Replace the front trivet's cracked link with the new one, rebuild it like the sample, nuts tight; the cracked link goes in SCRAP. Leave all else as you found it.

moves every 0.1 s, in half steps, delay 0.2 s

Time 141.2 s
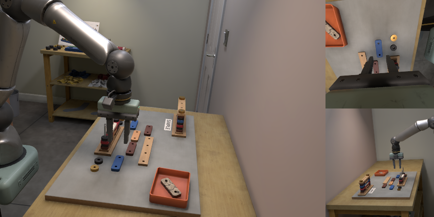C522 R474608429500600501400500508037e399514463

R500516500
hold
hold
hold
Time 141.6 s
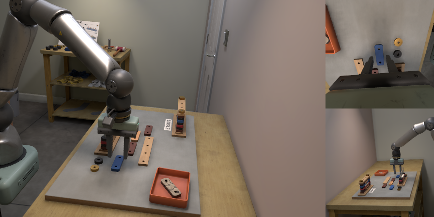C522 R474615429500600500400500508037e401515463

R500514500
R500528500
R502530501
R499524502
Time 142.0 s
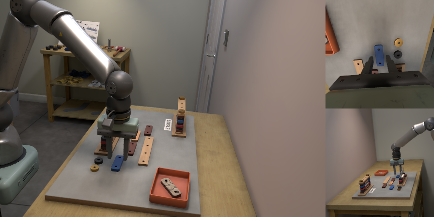C522 R474618429500600500400500508037e403516463

R500514500
R500504500
hold
R500500500500498500486
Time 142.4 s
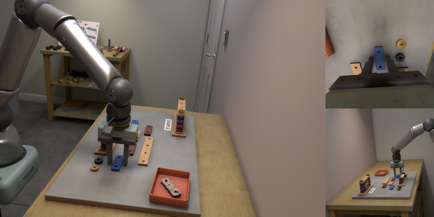C522 R474622429500600500400500508037e404516463

hold
hold
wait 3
R500482500
R500460500
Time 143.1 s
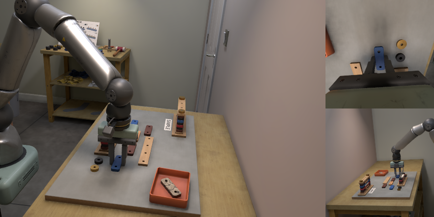C522 R474622429500600500400500507025e404516463

R500436500
R499420502
R492414512
R487420525
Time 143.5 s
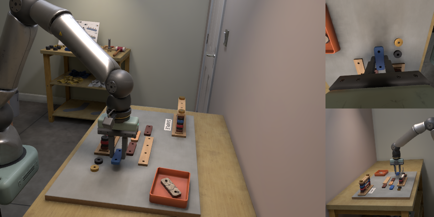C522 R474611429500600500400500507025e398514462

R475440546
R465462568
R458480578
R459494576
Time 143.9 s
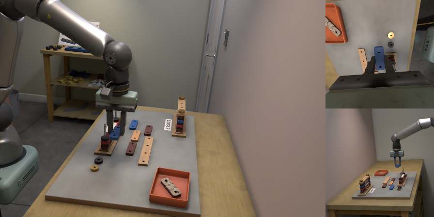C522 R470595437500600500400500507025e385510461

R468506560
R480512539
R490508517
R498502505
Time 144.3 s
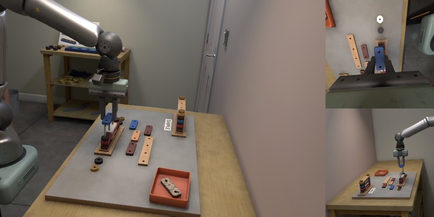C522 R462595451500600500400500507025e375508459

hold
hold
hold
R500504500
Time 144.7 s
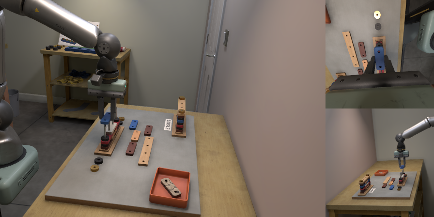C522 R461595453500600500400500507025e375508459

R500510500
R500516500
R500518500
R500516500
R500510500
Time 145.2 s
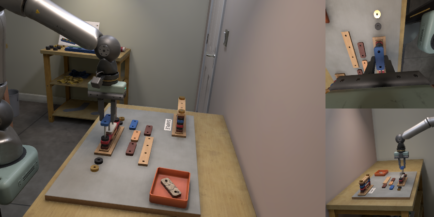C522 R461598453500600500400500507025e376508460

hold
hold
hold
R500518500
